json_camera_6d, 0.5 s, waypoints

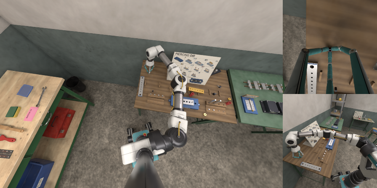R 86 -255 1094, 0 37 93, 87 45 -18, 9, tips 0 -11 199, 11 6 199, -9 5 199. Base. Camera 937, 0 -37 -93
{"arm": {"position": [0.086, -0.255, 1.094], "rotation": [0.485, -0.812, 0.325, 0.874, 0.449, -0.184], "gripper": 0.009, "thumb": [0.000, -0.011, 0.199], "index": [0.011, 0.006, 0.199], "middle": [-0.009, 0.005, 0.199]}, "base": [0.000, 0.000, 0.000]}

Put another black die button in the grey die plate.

{"arm": {"position": [0.120, -0.233, 1.051], "rotation": [0.483, -0.813, 0.323, 0.875, 0.447, -0.184], "gripper": 0.000, "thumb": [0.000, -0.005, 0.197], "index": [0.002, 0.001, 0.196], "middle": [0.000, 0.000, 0.196]}, "base": [0.000, 0.000, 0.000]}
